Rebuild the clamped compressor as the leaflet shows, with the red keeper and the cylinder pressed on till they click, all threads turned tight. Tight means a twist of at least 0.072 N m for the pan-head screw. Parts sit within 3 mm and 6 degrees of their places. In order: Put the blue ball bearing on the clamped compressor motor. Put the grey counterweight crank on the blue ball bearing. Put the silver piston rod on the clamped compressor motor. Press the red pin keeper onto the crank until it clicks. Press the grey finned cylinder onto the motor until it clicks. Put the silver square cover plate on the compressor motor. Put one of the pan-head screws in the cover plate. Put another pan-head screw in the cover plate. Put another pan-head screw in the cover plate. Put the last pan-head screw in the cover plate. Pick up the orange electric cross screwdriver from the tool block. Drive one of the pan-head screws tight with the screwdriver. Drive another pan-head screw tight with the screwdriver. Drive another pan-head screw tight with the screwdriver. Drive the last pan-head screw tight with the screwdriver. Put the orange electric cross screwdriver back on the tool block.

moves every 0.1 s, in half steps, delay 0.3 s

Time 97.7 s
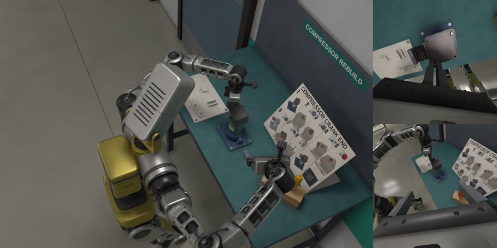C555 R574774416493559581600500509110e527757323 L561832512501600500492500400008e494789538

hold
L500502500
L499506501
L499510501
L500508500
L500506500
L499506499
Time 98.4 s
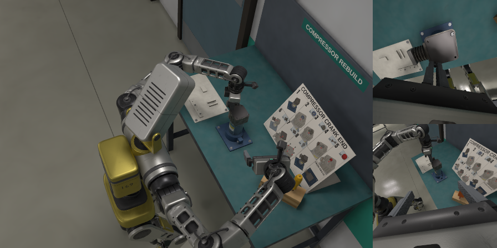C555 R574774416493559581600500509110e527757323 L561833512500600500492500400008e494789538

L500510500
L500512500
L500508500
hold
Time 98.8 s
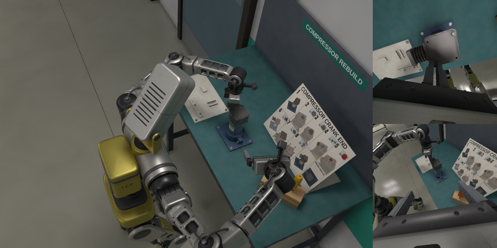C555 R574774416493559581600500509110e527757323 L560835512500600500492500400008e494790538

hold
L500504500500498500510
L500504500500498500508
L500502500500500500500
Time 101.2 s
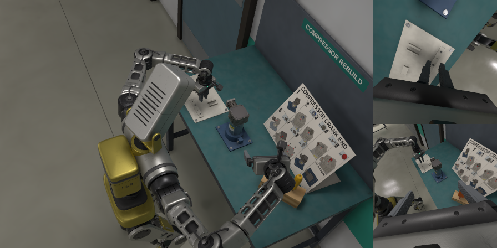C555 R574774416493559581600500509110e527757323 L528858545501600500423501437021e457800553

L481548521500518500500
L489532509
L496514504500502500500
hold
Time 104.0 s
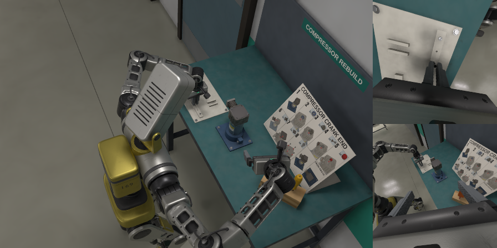C555 R574774416493559581600500509110e527757323 L520875550501600500411501455008e449803553

L515436416499464501500e538486500
L529438418500464500500
L541438423500464500500
L552440429499464501500
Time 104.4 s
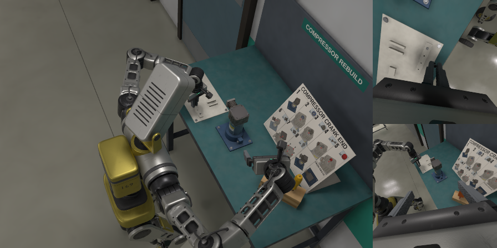C555 R574774416493559581600500509110e527757323 L519862537501600500421501439008e449800553

L561444434499464501500
L571448441500464500500
L579452447500464497500
L586456454499464499500
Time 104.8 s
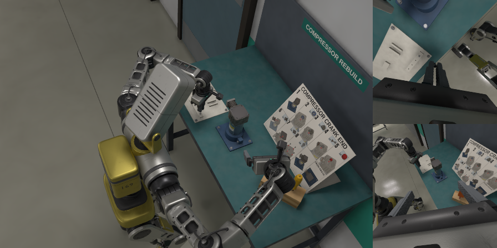C555 R574774416493559581600500509110e527757323 L527847518500600500443500418008e464797552

L590462461500464500500
L592470468500466500500
L590480474501470499500
L572494484500478497500
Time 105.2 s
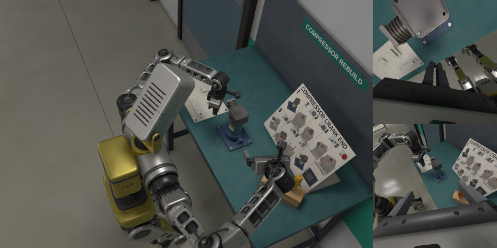C555 R574774416493559581600500509110e527757323 L545836506500600500468500405008e485792544

L551506492500488497500
L527508500501494499500
hold
hold
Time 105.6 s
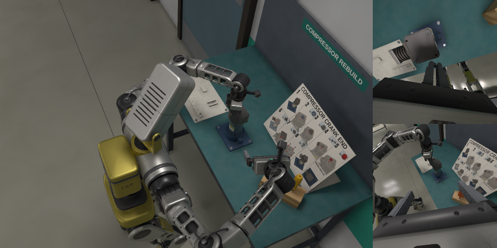C555 R575774416493559581600500509110e527757323 L563831500499600500490500401008e500789533

L500500500
hold
hold
L500504500
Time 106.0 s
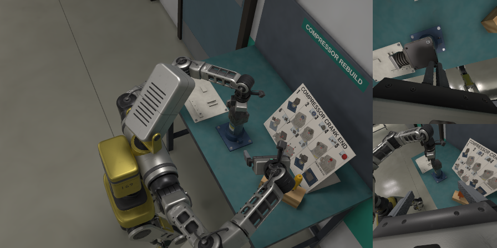C555 R574774416493559581600500509110e527757323 L567832500500600501492501400008e503789530

L500506500
L500510500
L497514500
L497514500
L500514500
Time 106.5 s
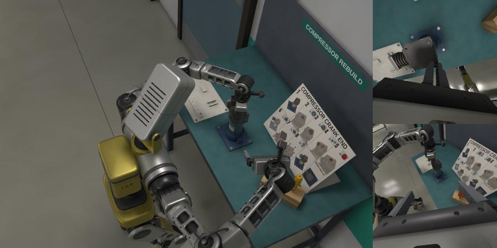C555 R574774416493559581600500509110e527757323 L567833500500600501492501400008e503790530

hold
hold
hold
L501504501500500500510
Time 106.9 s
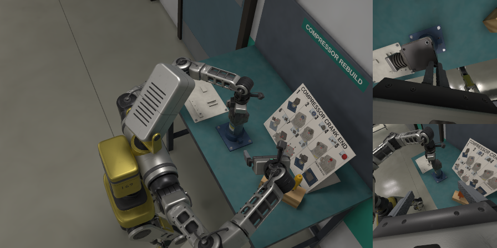C555 R574774416493559581600500509110e527757323 L566836499500600501492501400008e502791531

L501504501500500500508
hold
hold
L500492500
L500482500
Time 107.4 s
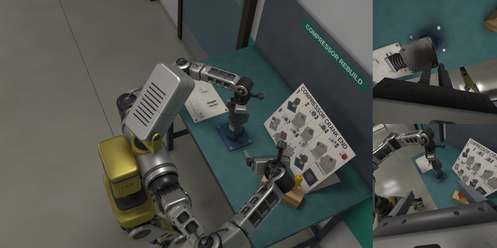C555 R574774416493559581600500509110e527757323 L567836500500600501492501400016e502791531

L493468505500504500500
L481454518500514500500
L465464535500524500500
L448494550500530500500
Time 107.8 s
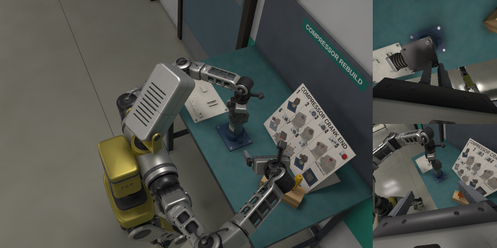C555 R574774416493559581600500509110e527757323 L567835500500600501492501400016e502790531

L443522556500534500505
L443536556499536501500
L445544553499536501500
L450550551500534500500
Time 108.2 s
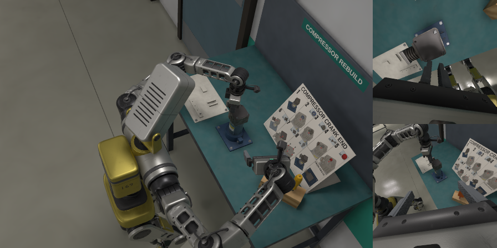C555 R574774416493559581600500509110e527757323 L559828507500600501476501403016e495788537

L451554550500534500500e440518529
L451558547500536500500
L454560544500536500500
L456562544501534501500
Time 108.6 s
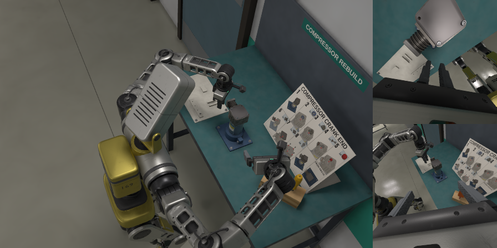C555 R574774416493559581600500509110e527757323 L547838519501600500451500413021e481794546

L458566543501534501500
L462570538500536500500
L466570534500534500500
L470570529500532500500
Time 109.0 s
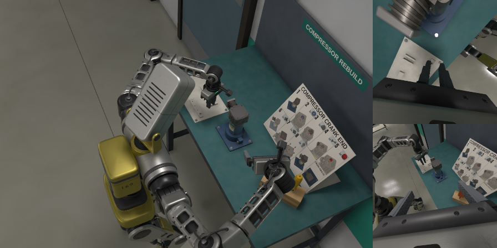C555 R574774416493559581600500509110e527757323 L537851529501600500430501429021e468798551

L478564521500526500500
L488552513500516500500
L495534506500508500500
L499514501
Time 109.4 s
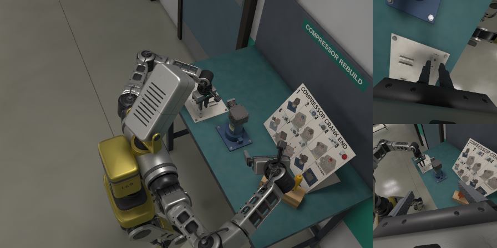C555 R574774416493559581600500509110e527757323 L529867536500600500414500450021e459803553

hold
hold
hold
L500514500
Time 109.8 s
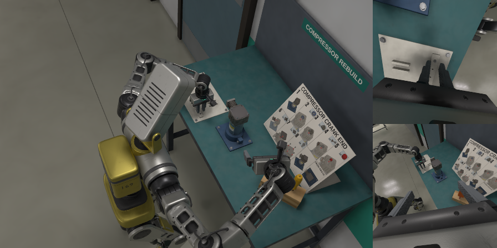C555 R574774416493559581600500509110e527757323 L527875538500600500410500457021e457806552

L500528500
L500530500
L500524500
L499514499
L500506500
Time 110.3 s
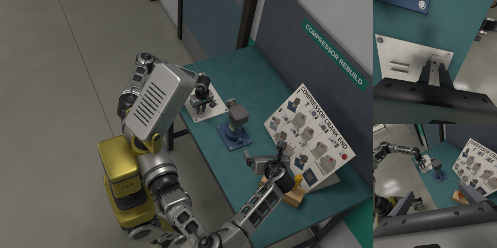C555 R574774416493559581600500509110e527757323 L527878538500600500410500457021e458807552

hold
hold
L500500500500500500479
hold
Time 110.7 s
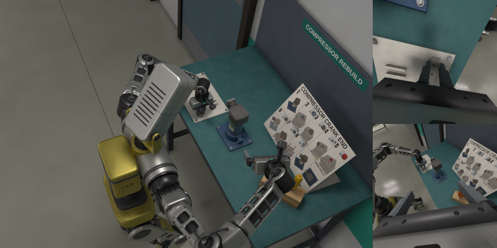C555 R574774416493559581600500509110e527757323 L527881538500600500410500457021e458808552

hold
hold
hold
hold
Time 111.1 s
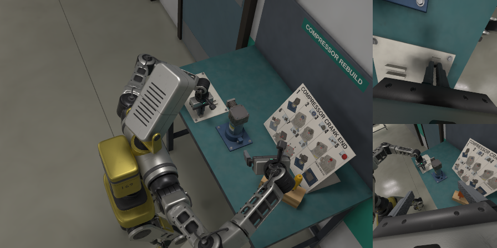C555 R574774416493559581600500509110e527757323 L527881538500600500410500457008e458808552

L500486500
L501468499
L504448498500492500500
L506434497500484500500e503472503
L513420495500474500500
L521414492500468500500
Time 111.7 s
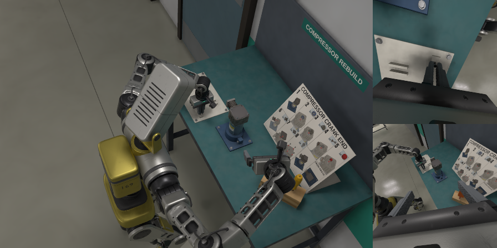C555 R574774416493559581600500509110e527757323 L527876538500600500410500456008e458807552

L529414486500466500500
L538418483500464500500
L545422481499464501500
L550426478499464501500
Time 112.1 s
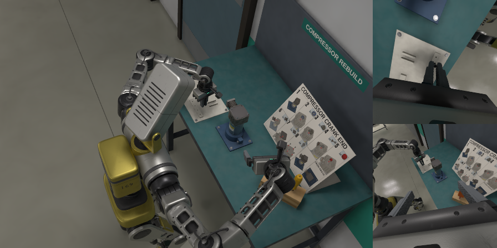C555 R574774416493559581600500509110e528757323 L531859536501600500421501439008e459801553

L556430475500466500500
L561436472501466499500
L565442471500464500500
L571448470500464500500
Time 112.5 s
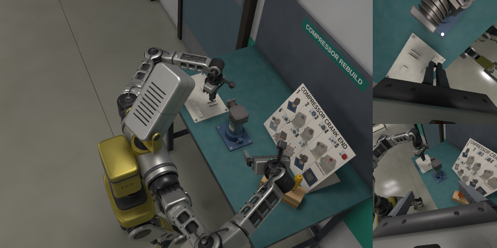C555 R574774416493559581600500509110e527757323 L540843533500600500438500421008e470796551

L577458467500466500500
L578470466501466499500
L574492467501466499500
L568514470501468499500
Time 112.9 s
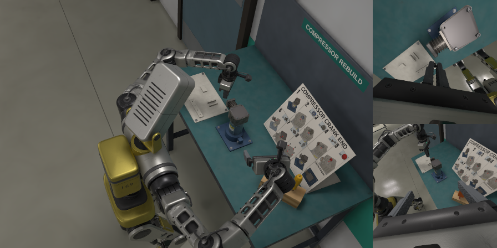C555 R574774416493559581600500509110e527757323 L556829526500600500465500406008e485790544

L546530480500478500500
L522534491500490500500
L507524498501496499500
hold
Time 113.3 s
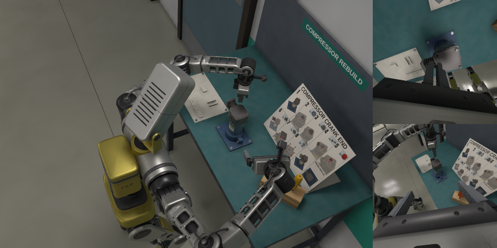C555 R574774416493559581600500509110e527757323 L570828519500600500487500401008e501787532

hold
hold
hold
L499502501
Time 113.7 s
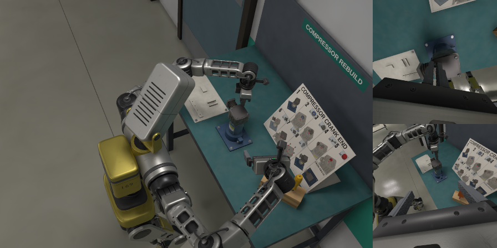C555 R574774416493559581600500509110e527757323 L573833518500600501492501400008e503789530

L499506501
L500508500
L500510500
hold
L500506500
L500508500
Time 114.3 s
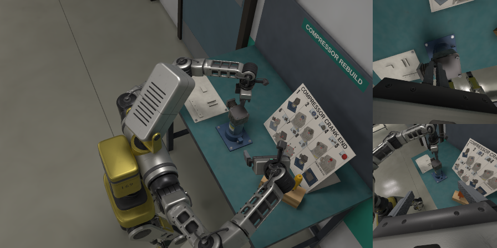C555 R574774416493559581600500509110e527757323 L573834518500600501492501400008e503790530

L500512500
L500508500
hold
hold
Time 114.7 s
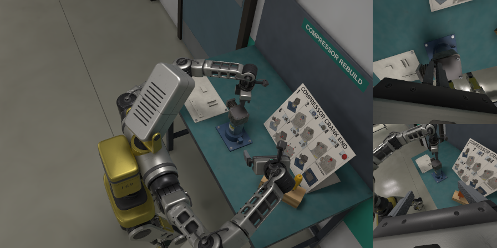C555 R574774416493559581600500509110e527757323 L573835518500600501492501400008e503791530

L500504500500498500510
L499504501500498500508
hold
hold
L500494500
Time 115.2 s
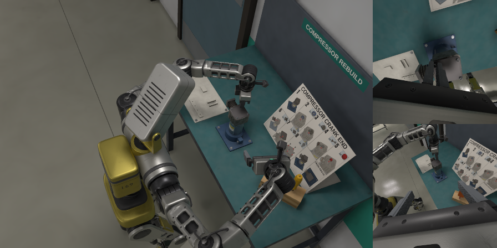C555 R574774416493559581600500509110e527757323 L573836518500600501492501400013e503791531

L500482500
L508468483497502497500
L515458454497506494500
L524458427497510486500
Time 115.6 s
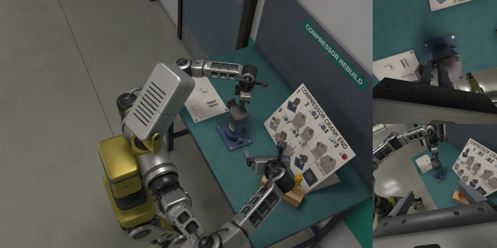C555 R574774416493559581600500509110e527757323 L573836518500600501493501400016e503791531

L531466411493514475500
L533476405490516469540
L534482404487518469540e507502493
L536486402487520469532e511500488
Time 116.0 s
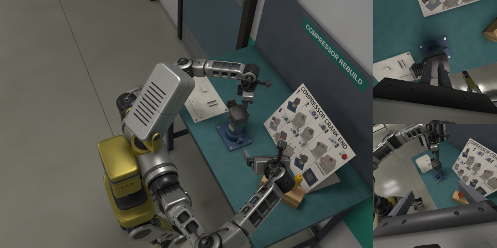C555 R574774416493559581600500509110e527757323 L576828509506600499488499401016e505788528

L537486401489520468500e514510485
L536488400489518468500e516514482
L534490401489518468500
L536494402489520468500
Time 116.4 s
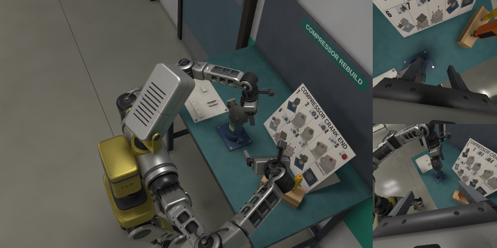C555 R574774416493559581600500509110e527757323 L584823488528595488474496403066e506788526

L537496401489520468500
L536500402490518469500
L537504407490516472500
L534512422492512479500
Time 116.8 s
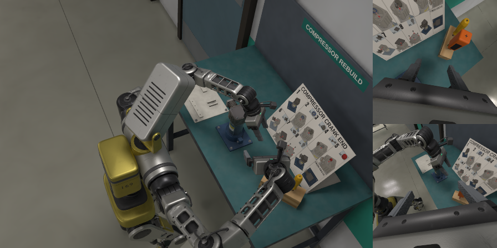C555 R574774416493559581600500509110e528757323 L591821468545586478462496408066e510791522

L528518444497506489500
L519516468
L507508487
hold
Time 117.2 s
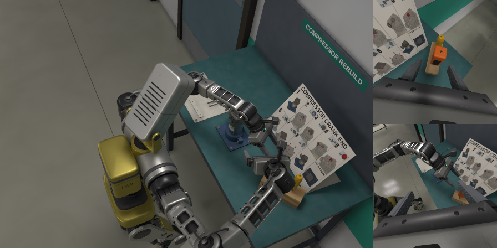C555 R574774416493559581600500509110e527757323 L600822446560572464448500414066e515796513

hold
hold
hold
L510516495
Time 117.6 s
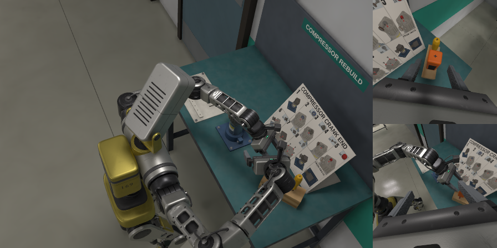C555 R574774416493559581600500509110e527757323 L602825441560571463448500415066e517798510

L521534489
L525546485
L525548485501498499500
L525546485
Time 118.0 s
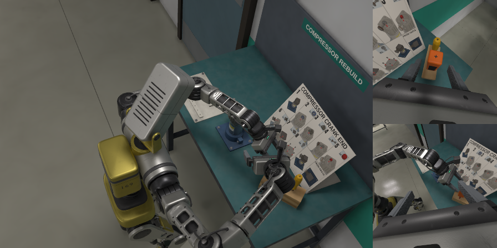C555 R574774416493559581600500509110e527757323 L604827441561571463448500415066e517798509

L524544486
L519536488
L514526491
L507512495
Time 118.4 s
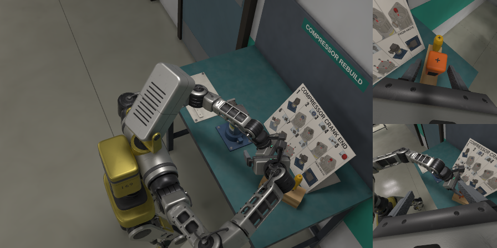C555 R574774416493559581600500509110e527757323 L610837437561571464449501414066e519803503

L501504499
hold
L500500500500500500460
L500500500500500500460
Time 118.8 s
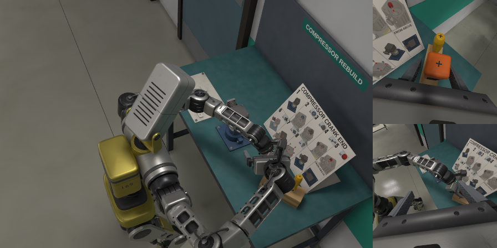C555 R574774416493559581600500509110e527757323 L612842436561571464449501414066e520806498

L500500500500500500460
L500500500500500500490
L500500500500500500490
L500500500500500500490
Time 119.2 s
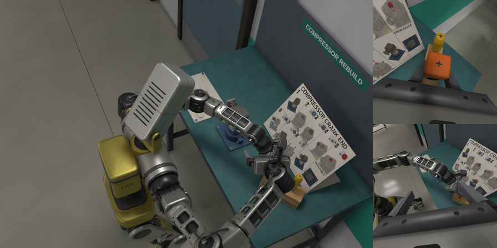C555 R574774416493559581600500509110e527757323 L612842436561571464449501414042e520806498

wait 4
L500484500
L500466500
L500444500
L499434499
L499430499
L499430504
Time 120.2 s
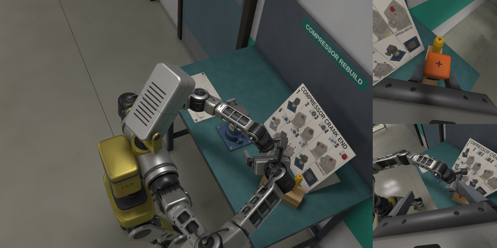C555 R575774416493559581600500509110e527757323 L612838436561571464449501414042e521804498

L490428526500494500500
L478428553500488500500
L470432573500478500500
L468440582499470499500
